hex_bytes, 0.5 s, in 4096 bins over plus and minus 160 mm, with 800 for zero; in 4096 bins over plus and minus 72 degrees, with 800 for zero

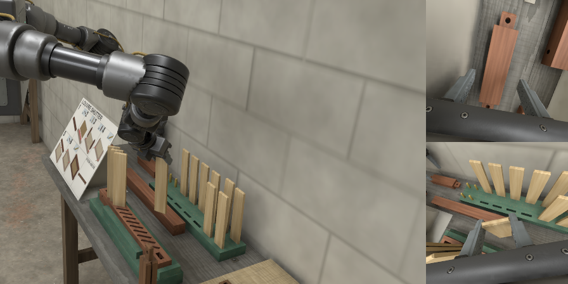R -106 521 1192, 33 70 63, 89 -1 -45, 41. L -199 703 1683, 9 98 -15, -84 -1 -54, 72. Base. Camera 790, 4 35 93, 100 -10 0

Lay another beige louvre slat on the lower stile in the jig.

6E83C66918E17F9716BAD800800800800800800587800800800
